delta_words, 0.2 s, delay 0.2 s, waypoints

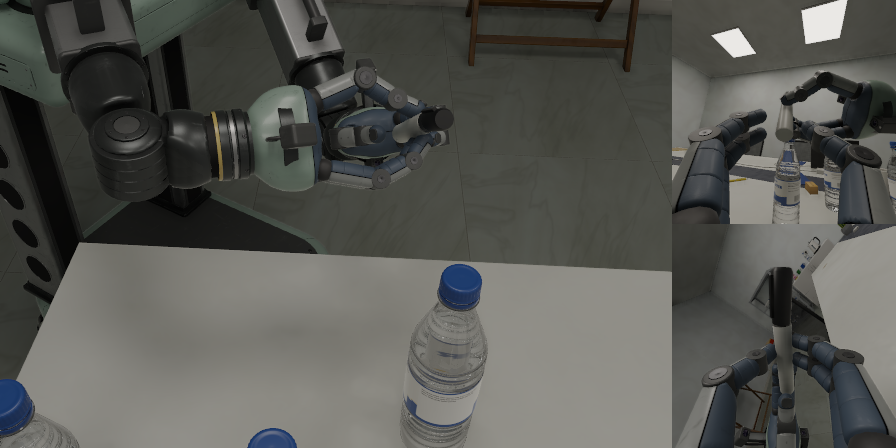R 73 376 541, 97 4 24, 13 76 -63, 13, tips 0 -15 145, 12 15 146, -12 15 146. L 71 410 584, 22 -59 -78, -97 -2 -26, 38, tips 0 28 145, 12 -27 146, -12 -27 147. Camera 624, 1 68 74, 100 -1 0

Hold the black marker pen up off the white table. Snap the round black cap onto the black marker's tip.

R right 1 up 4 away 1 tipaway 0 close 13t500512495i500491497m500491497 L right 2 up 9 near 10 tipnear 5 cw 3 tipright 2 open 1t500500500i500500500m500500500
